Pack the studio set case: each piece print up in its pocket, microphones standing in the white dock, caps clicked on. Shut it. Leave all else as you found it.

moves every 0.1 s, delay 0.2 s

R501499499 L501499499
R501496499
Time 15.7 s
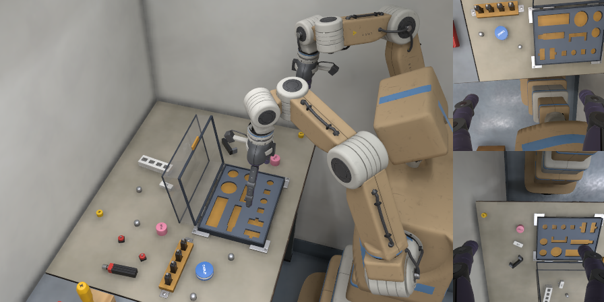C545 R555732537500600500466500406126t500426646i500574647e612671541 L519730457500600500534500594126t500575646i500426647e565675421

R501491499
R501491499
hold
R502498499
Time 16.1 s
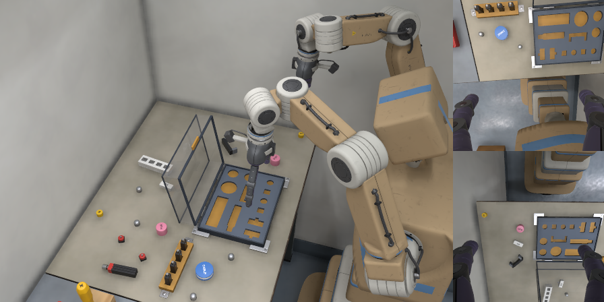C545 R555730537500600500466500406126t500426646i500574647e612671537 L519730457500600500534500594126t500575646i500426647e566675422

hold
hold
R501498499 L502498499
R501494499e499495499 L502494499e500493495
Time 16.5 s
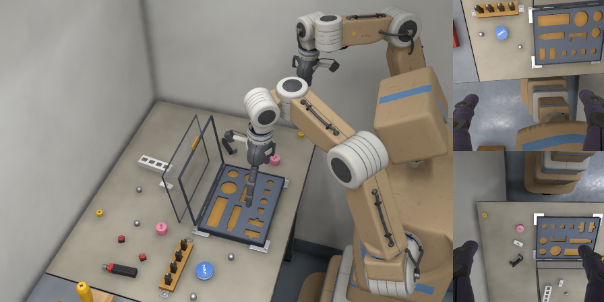C545 R555729537500600500466500406126t500426646i500574647e612671537 L519730457500600500534500594126t500575646i500426647e566675422

R501489499e498490500 L501488499e502486492
R502483499e497485501 L501483498e502481492
R501479499e496483499 L502480499e501479495
R501475499e496479495 L501474499e502477498
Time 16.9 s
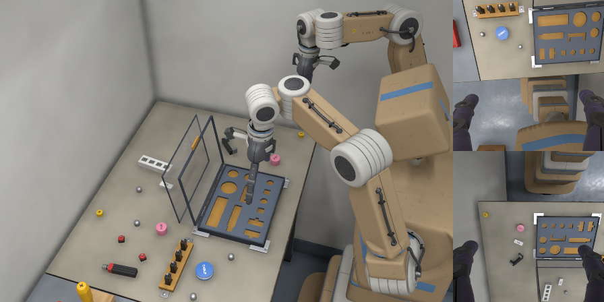C545 R555725537500600500466500406126t500426646i500574647e612667536 L519726457500600499534500594126t500575646i500426647e567670419

R501471499e496478489 L501470499e502478503
R501471499e496478489 L501471499e500479504
R501473499501500501500e496478494 L501474499e499479504
R501475499e496479498 L501476499e499479503
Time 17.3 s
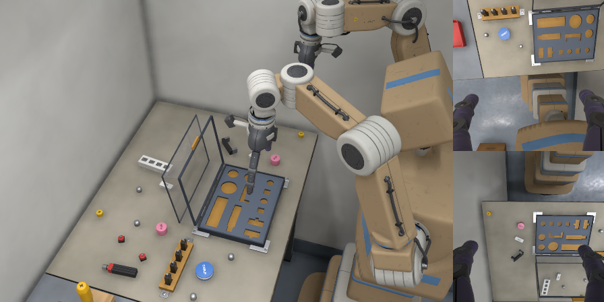C545 R555714537500600500466500406126t500426646i500574647e611657533 L519715457500600500534500594126t500575646i500426647e568660419

R501476500e497479498 L501476500e499479502
R501476500e498478498 L501474500500500500500e500478502
R502477499e498478498 L502475500e500478501
R502476499e498478498 L502474499e501477501
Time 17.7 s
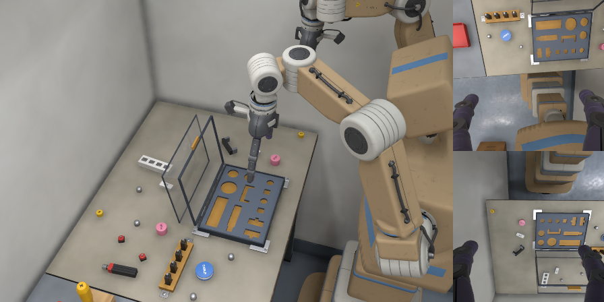C545 R555704537500600500466500406126t500426646i500574647e611648533 L519705457500600501534500594126t500575646i500426647e568650419

R502476499e498478498 L502474499e501477500
R501474499e498477495 L502472499500500501500e501476500
R501475499e497478495 L502473499e501477501
R501476499e497478498 L502474498e500478501
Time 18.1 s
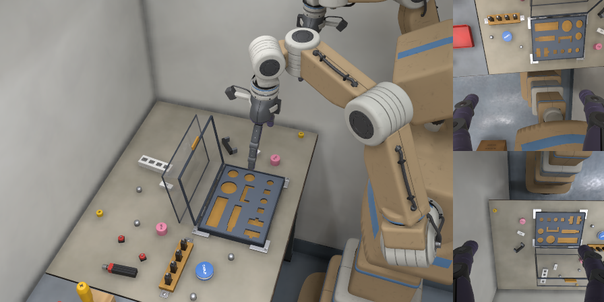C545 R555695537500600501466500406126t500426646i500574647e611638532 L520695457499600501534499594126t500575646i500426647e569640419

R501476500e498479498 L502474498e500478501
R501475500e498478497 L502473499e500477501
R502475499e498477499 L502474499e500477501
R502477499e498478500 L502475499e499478501
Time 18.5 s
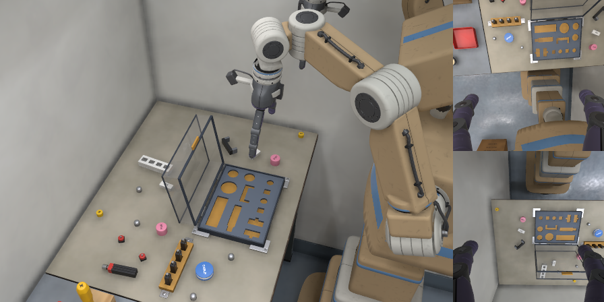C545 R555685537500600501466500406126t500426646i500574647e611628532 L520684457498600501534499594126t500575646i500426647e570630419

R501475499e498477498 L501474499e500477501
R501477499e498478499 L501475499500500500500e499478501
R502479499500500500500e498479504 L501478499e498479502
R502485499e498482509 L502484499e497481500
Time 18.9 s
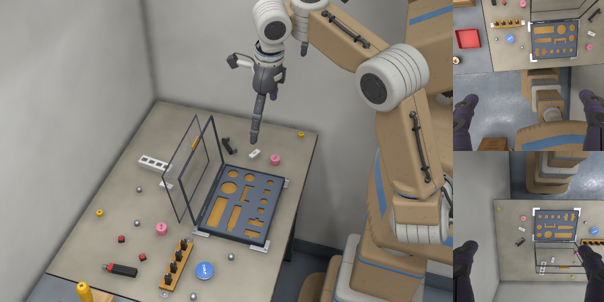C545 R555675537500600501466500406126t500426646i500574647e611618532 L520674457498600501534499594126t500575646i500426647e570620419

R501490500e498488506 L502489499e497487500
R501495499e498495501
hold
hold
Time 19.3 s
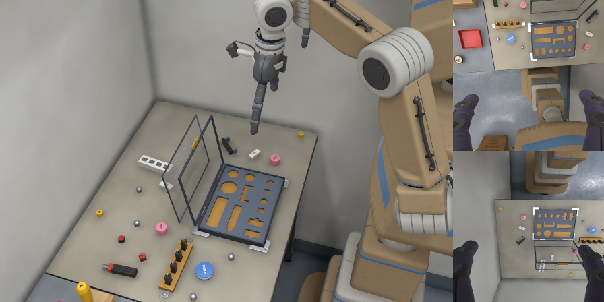C545 R555671537500600500466500406126t500426646i500574647e611613535 L520670457499600501534500594126t500575646i500426647e569614418

R502498499
hold
hold
B501500504
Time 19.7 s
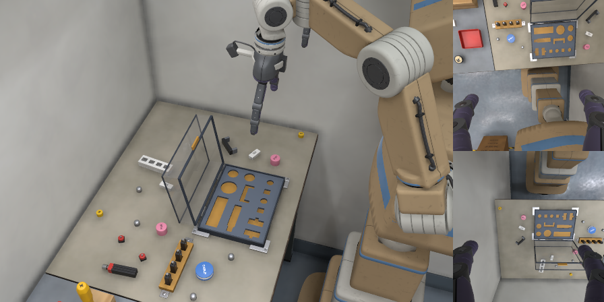C545 R555671537500600500466500406126t500426646i500574647e611613534 L520670457499600501534500594126t500575646i500426647e569614418

B503501512
B505502522
B507503531
L500499498 B509504541
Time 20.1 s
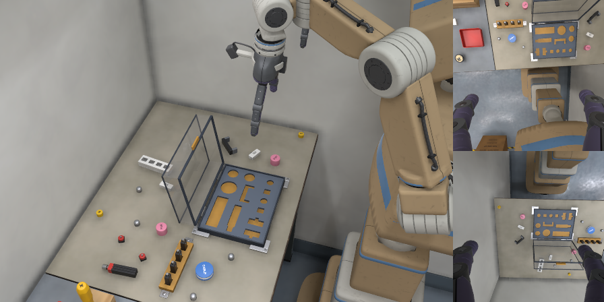C545 R552671535500600500469500405126t500426646i500574647e607613534 L520669454498600501531500595126t500575646i500426647e569614416

B511504549
B513505558
B515506565
B516507571
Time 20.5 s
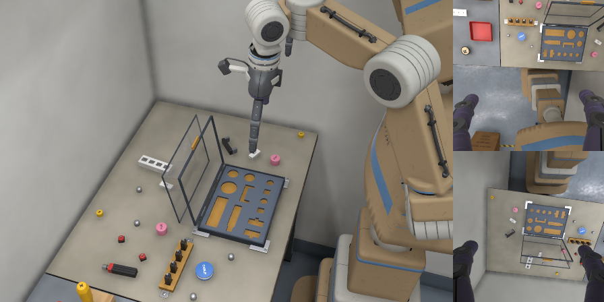C545 R537671525500600500482500402126t500426646i500574647e593613531 L516670440498600501518500598126t500575646i500426647e571614410

B517508577
B518508582
B519508585
B519508585
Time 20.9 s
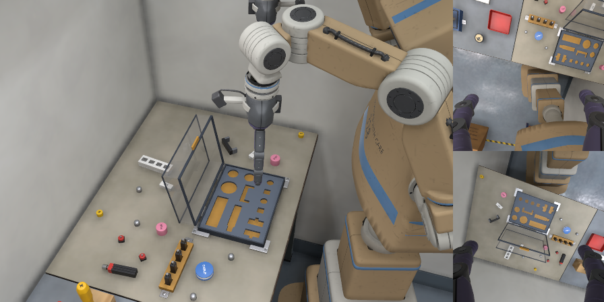C545 R518671504500600500504500400126t500426646i500574647e571613522 L515669417498600500496500600126t500575646i500426647e575614399

B519509585
B519509587
B519508584
B518508582
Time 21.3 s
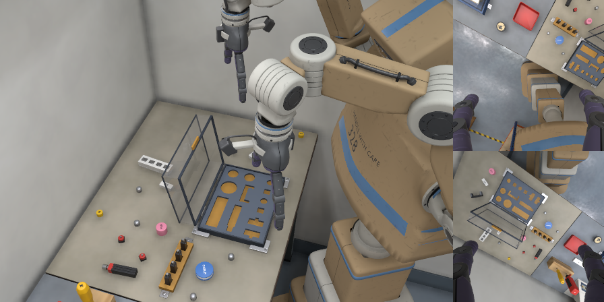C545 R501671477500600500528500404126t500426646i500574647e548613507 L520669391498600500472499596126t500575646i500426647e583614389

B517507578
B516507573
B516506568
B514506561
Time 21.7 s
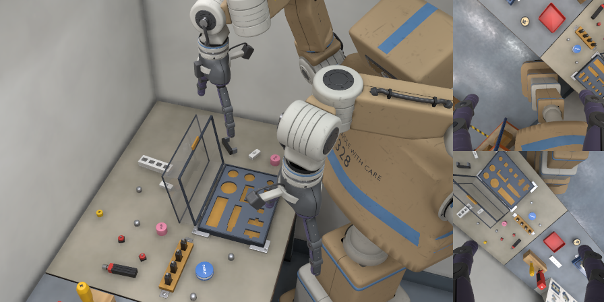C545 R493671449500600500549501413126t500426646i500574647e532613489 L530669370498600500451499587126t500575646i500426647e592614381

B512505553
B510504545
B508503536
B506502526
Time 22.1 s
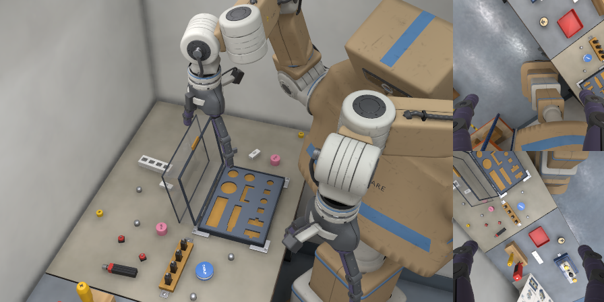C545 R490671428500600500562501421126t500426646i500574647e523613474 L540670356498600499438499579126t500575646i500426647e599614377

B504502516
hold
hold
hold
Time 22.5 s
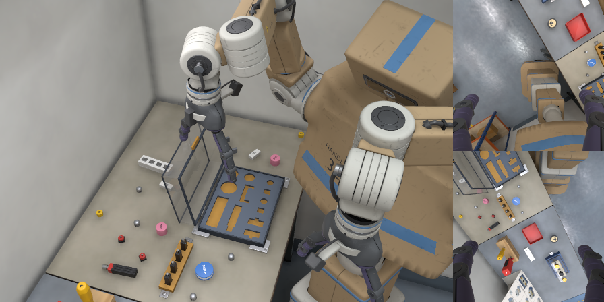C545 R490670421500600500566501425126t500426646i500574647e520613469 L544669352498600499434499575126t500575646i500426647e602614376

R493508508t500506500i500493500e488501509
R484518514t500512500i500488500e478502520
R475528521500499500500t500511500i500489500e468506528
R469535526t500509499i500490499e463510529
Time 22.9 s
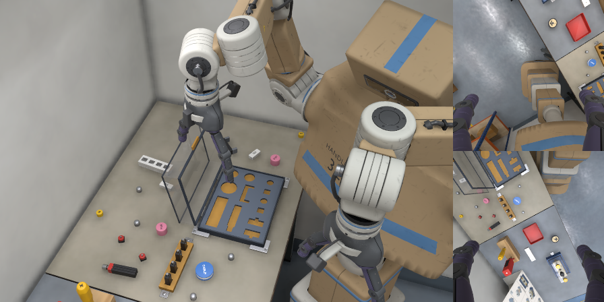C545 R487674424500600500566501425118t500432647i500567647e516613473 L544669352498600499434499575126t500575646i500426647e601614376

R465540530499498500500t500507500i500489500e458517529
R464542531500497500500t500506500i500489500e461520526
R464541531500496501500t500506500i500488500
R463542531500496501500t500506500i500489500e466525521
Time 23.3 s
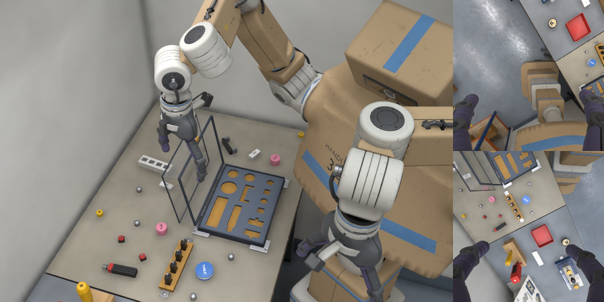C545 R473690435500600500568500427094t500443646i500554647e500619485 L543670352498600499434500575126t500575646i500426647e601614376

R464541530500495501500t500507500i500489500e469528518
R463542530500495501500t500508500i500495500e471529516
R463541530500495501500t500508500i500495500e472532515
R463542531500496501500t500508500i500496500e475532513
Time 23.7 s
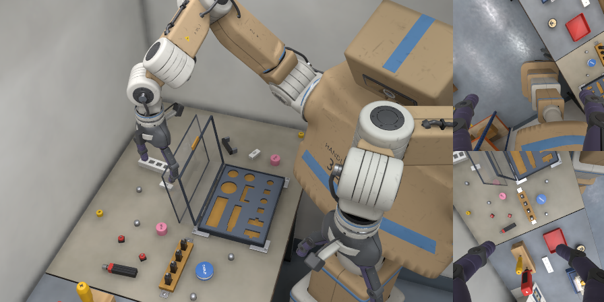C545 R457708447501600500573500431074t500451646i500542647e487630494 L543669352498600499434500575126t500575646i500426647e602614376

R463542532500496501500t500508500i500497500e479531510
R465541532500495501500t500503500i500489499e481531508
R466542534500495502500t500503500i500499500e482533509
R469542536500495502500i500501500e483536511
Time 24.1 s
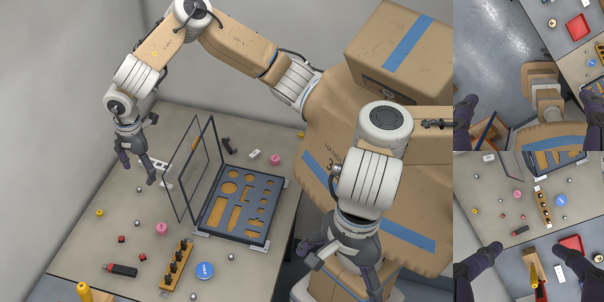C545 R441726460501600499577499436060t500460646i500537647e478643499 L543669352498600499434500575126t500575646i500426647e602614376

R473541539500495502500e486539515
R478542542500495501500e488542516
R485543545501496501500e493540520
R492542546501496501500e497538523
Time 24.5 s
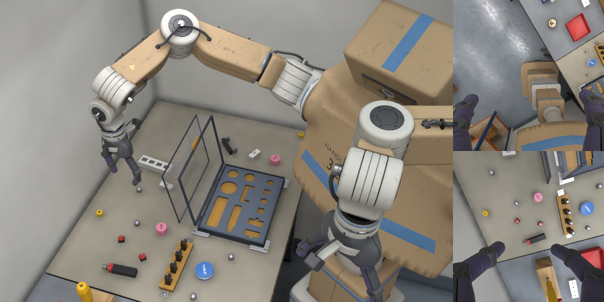C545 R430745476501600499581499442059t500461646i500537647e472658506 L543669352498600499434500575126t500575646i500426647e602614376

R500542547500495501500e502535528
R508542548500495501500e507532533
R513542547500495501500e510531531
R516541546500495501500e512525529
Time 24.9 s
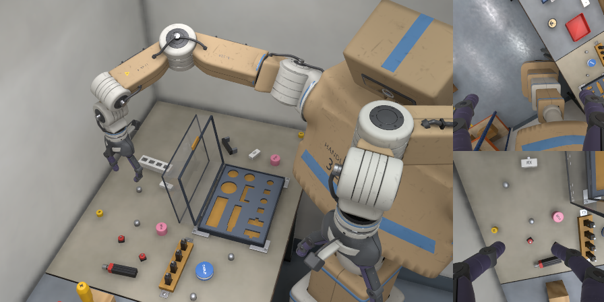C545 R428763495501600500585499447059t500461646i500538647e473673517 L543669352498600499434500575126t500575646i500426647e602614376

R518541545500496501500e513522526
R520542543500496501500e513519522
R526543540500497501500e514516521
R530541532500497501500e512513517
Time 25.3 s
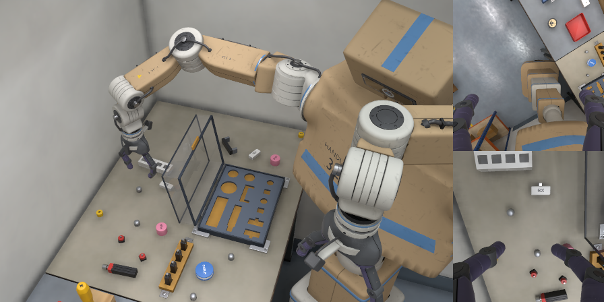C545 R435782514501600500588500453059t500461646i500538647e478682529 L543669352498600499434500575126t500575646i500426647e602614376

R533539521e511512513
R528534511499499500500
R519528505
R509520501
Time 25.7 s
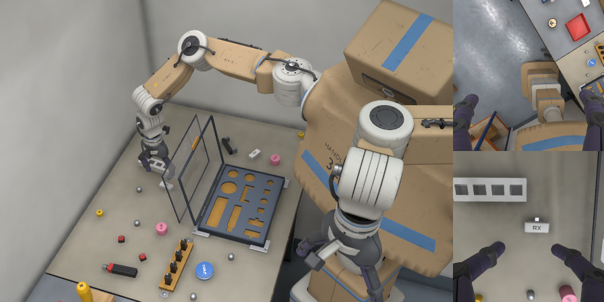C545 R446798524500600500590500455059t500461646i500538647e482687534 L544669352498600499434500575126t500575646i500426647e602614376

R504511499
R502503500
hold
hold
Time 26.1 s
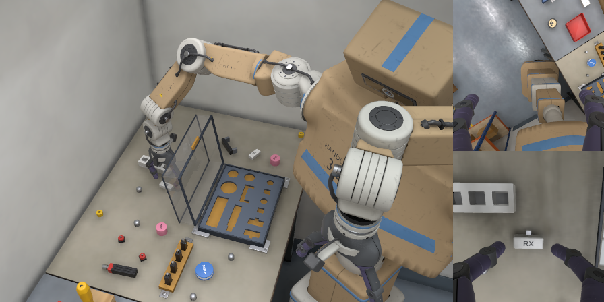C545 R448805524500600500590499456059t500461646i500538647e482690532 L543670352498600499434500575126t500575646i500426647e601614376

hold
hold
R501497499
R502496499
R502496499
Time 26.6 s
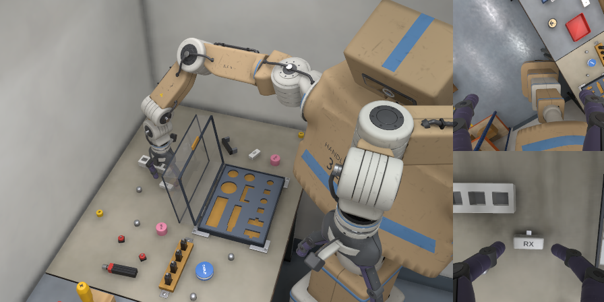C545 R448804524500600500590499456059t500461646i500538647e482690532 L543669352498600499434500575126t500575646i500426647e602614376

hold
hold
R501503499
R501507499501500501500
R501510499
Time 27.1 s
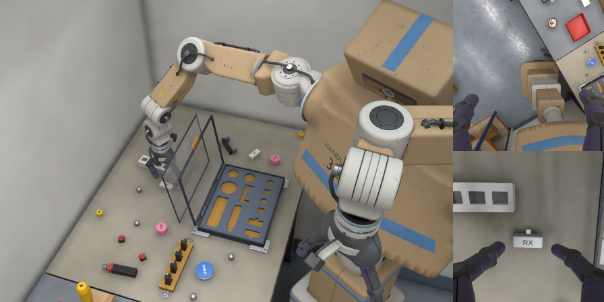C545 R448804524500600500590500456059t500461646i500538647e482690532 L543669352498600499434500575126t500575646i500426647e602614376

R501509500
R502507500
R502505500
hold
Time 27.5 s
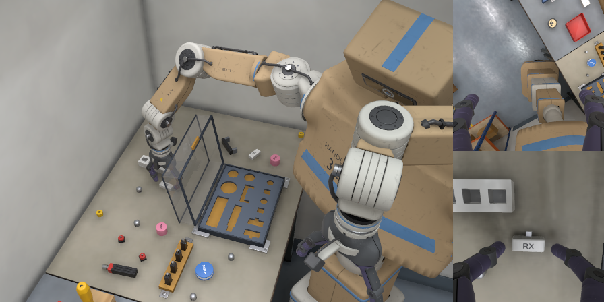C545 R448809524500600500590500456059t500461646i500538647e480692530 L543669352498600499434500575126t500575646i500426647e602614376

hold
hold
Rt500512500i500488500
hold
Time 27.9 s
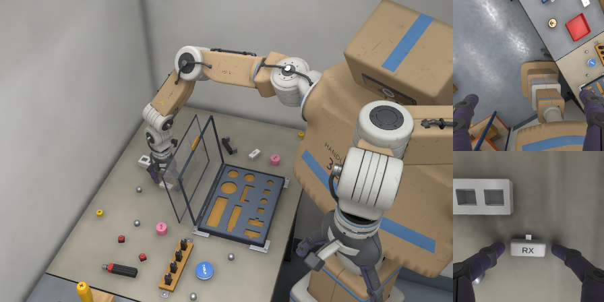C545 R448810524500600501590500456059t500461646i500538647e480693529 L543669352498600499434500575126t500575646i500426647e602614376

Rt500512500i500488500
Rt500503499i500496499
Rt500509497i500486496
Rt500516494i500475491
Rt500520493i500470489
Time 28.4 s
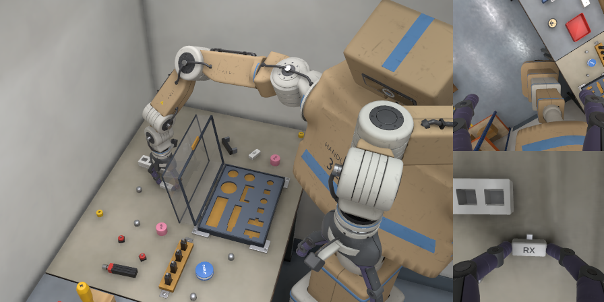C545 R448810524500600501590501456042t500471646i500530647e480693529 L543669352498600499434500575126t500575646i500426647e602614376

hold
R501492500t500520493i500470489
R501480501t500520494
R497470508
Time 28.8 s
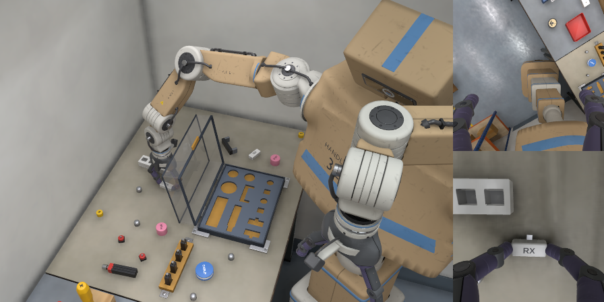C545 R448809524500600501590501456040t500472646i500529646e480692530 L543669352498600499434500575126t500575646i500426647e602614376

R488468521
R487474537
R495486550
R506494558500499500500
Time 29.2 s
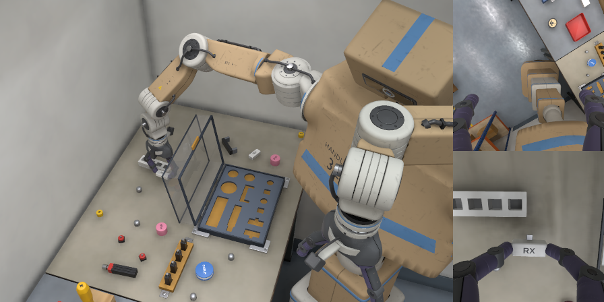C545 R444798532499600500590501456040t500472646i500529646e484687536 L544669352498600499434500575126t500575646i500426647e602614376

R514497562
R522498560500498500500
R527498557
R535498553500498501500
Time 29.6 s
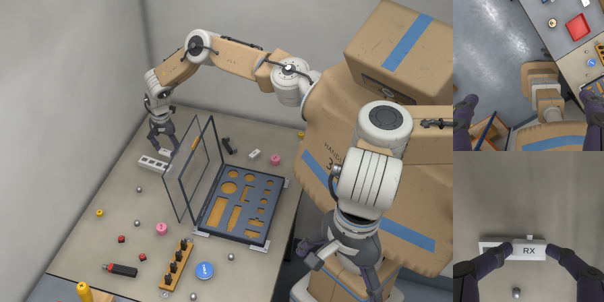C545 R448797556500600500590500457040t500472646i500529646e488687540 L543669352498600499434500575126t500575646i500426647e602614376

R543498544
R552497533500499500500
R559497520500499500500e513482512 Le497501502
R562497506500498501500e511480508
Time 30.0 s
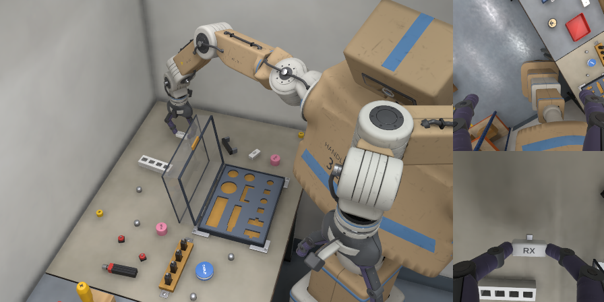C545 R464797575500600500591500459040t500472646i500529646e494684547 L543669352498600499434500575126t500575646i500426647e601614375

R563497495e508480505
R563498487500499500500e505486503
R562498481500498499500e500492499
R559498476e495497496
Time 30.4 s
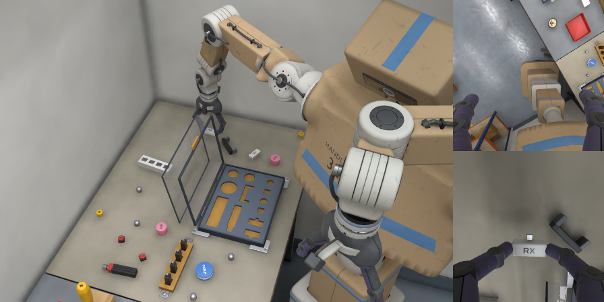C545 R490797575499600501592501461040t500472646i500529646e498675550 L544670352498600499434500575126t500575646i500426647e601614375

R556498470499498500500e496503497
R549499461e497505498
R540499453
R530499446500499500500
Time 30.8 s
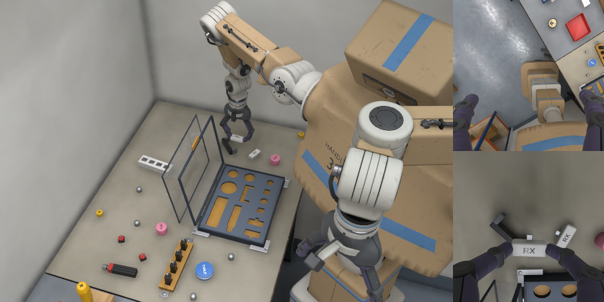C545 R512797563499600500593501463040t500472646i500529646e497675549 L543670352499600499434500575126t500575646i500426647e601615376

R521500440500498500500
R513499438
R507499437499498499500
R503499437499498499500
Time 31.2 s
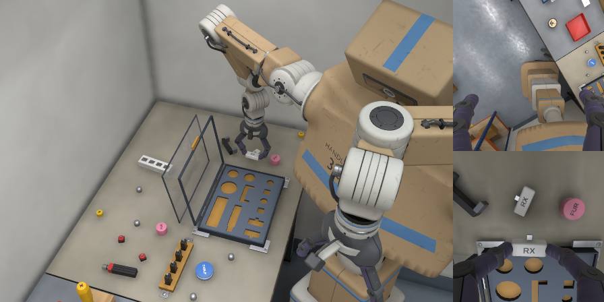C545 R521797539499600501594501465040t500472646i500529646e496678548 L544670352498600499434500575126t500575646i500426647e601615376

R501499440
R500499445500499500500
R500499449500499500500
R500499455500499500500
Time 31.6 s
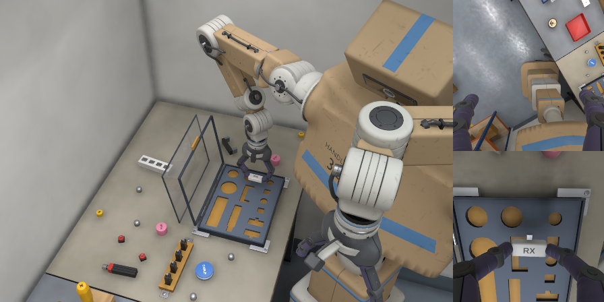C545 R522797515500600500594500467040t500472646i500529646e493686546 L543669352498600499434500575126t500575646i500426647e601615376

R500499462500499500500
R500500466
R501501467
R500503468e479534453
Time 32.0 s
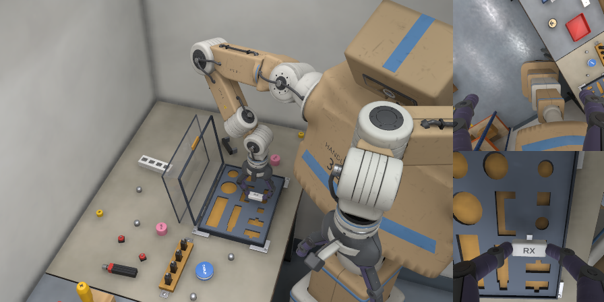C545 R521797498500600500595500468040t500472646i500529646e488698538 L543669352498600499434500575126t500575646i500426647e601615376

R500506468e480531448
R500510474e487524456
R501514486
R501513494
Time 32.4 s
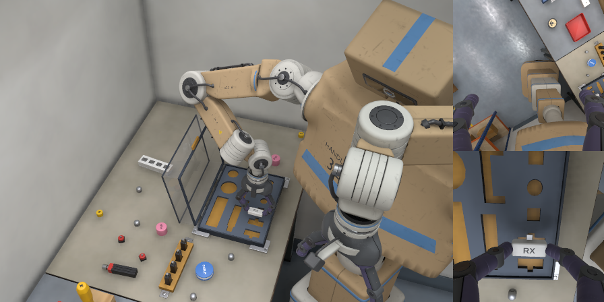C545 R521799485500600499595500468040t500472646i500529646e481711520 L543670352498600499434500575126t500575646i500426647e601614376

hold
R502501500500499500500
R502499500
hold
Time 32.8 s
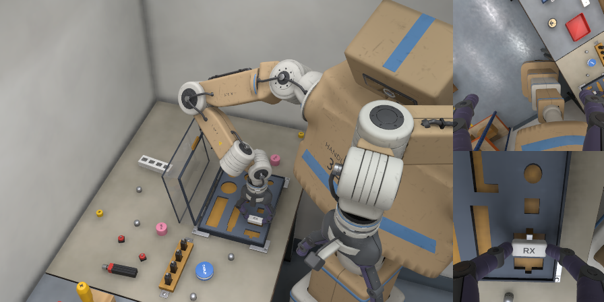C545 R520803483500600500595500468040t500472646i500529646e481713518 L544669352498600499434500575126t500575646i500426647e601614376

hold
hold
hold
R502499501
hold
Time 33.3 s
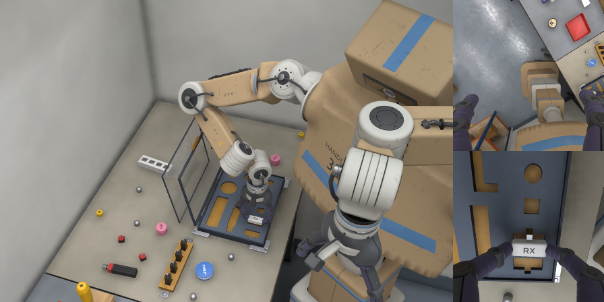C545 R521803483500600500595500469040t500472646i500529646e482713518 L543669352498600499434500575126t500575646i500426647e601614376

hold
hold
R502502501
R503506502
R502506502
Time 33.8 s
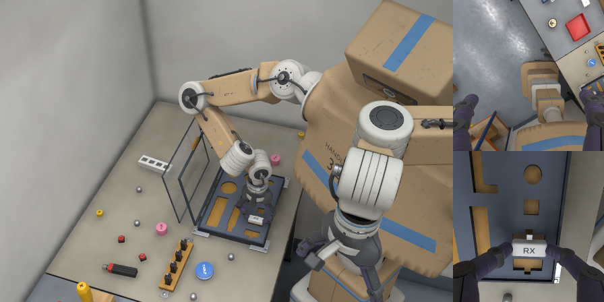C545 R521803483500600500595500469040t500472646i500529646e482713518 L543669352498600499434500575126t500575646i500426647e601614376

R501504501
R501502500
R501503500
hold
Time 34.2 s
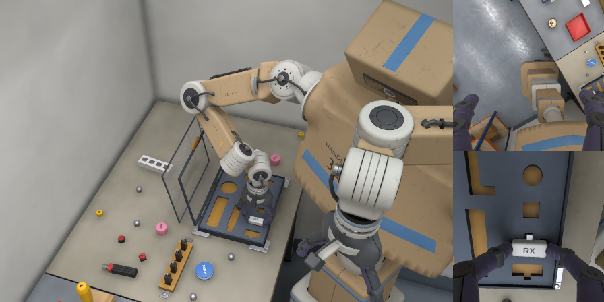C545 R521806484500600500595500469039t500472646i500528646e483713520 L544669352498600499434500575126t500575646i500426647e601614376

hold
R501499500500500501500
R501497500
R501497500
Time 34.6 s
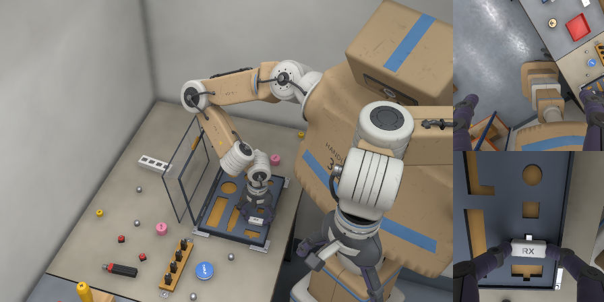C545 R521806484501600500595499469039t500471646i500528645e483713520 L544669352498600499434500575126t500575646i500426647e601614376

R501498500
hold
R501501500
R502502500
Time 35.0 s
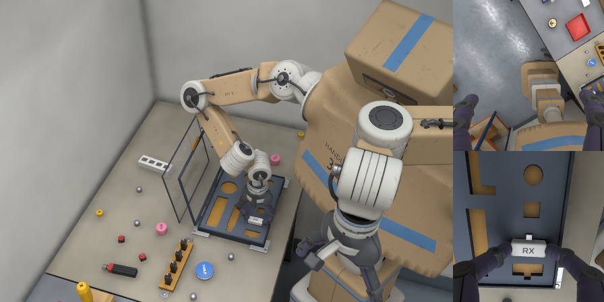C545 R521806484500600500595500469039t500472646i500528646e483713520 L543669352498600499434500575126t500575646i500426647e601614376

R502502500
hold
hold
R501500500t500516495i500478493
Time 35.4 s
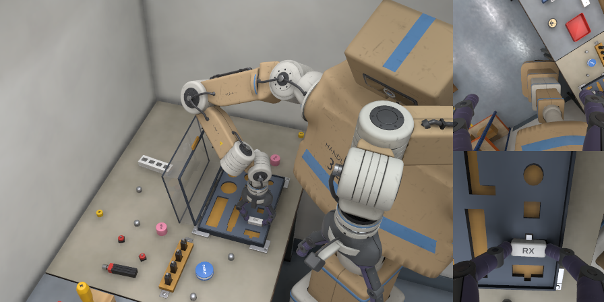C545 R521806484499600500595501469040t500471646i500528646e483714520 L543669352498600499434500575126t500575646i500426647e601614376

R501499500t500505499i500492499
Rt500499500i500501500
Rt500497500i500503500
R502496500t500496500i500504500
R502494500i500503500
R501491500t500497500
R501489501i500502500
